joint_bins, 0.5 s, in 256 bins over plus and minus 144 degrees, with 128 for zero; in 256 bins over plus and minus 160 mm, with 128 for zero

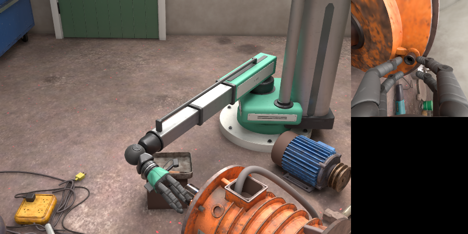R joints -56 217 217 74 -82 -65, 392 916 275, -70 66 -27, 8 46 89, 28, tips 18 -22 147, 18 22 147, -18 22 146, -18 -22 146. Torso joints 12. Camera 349 1907 1184, 6 -86 -51, -100 -6 -1

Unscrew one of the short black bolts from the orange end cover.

128 127 127 127 128 145 41 128 130 128 128 127 128 128 122 128 128 135 128 128
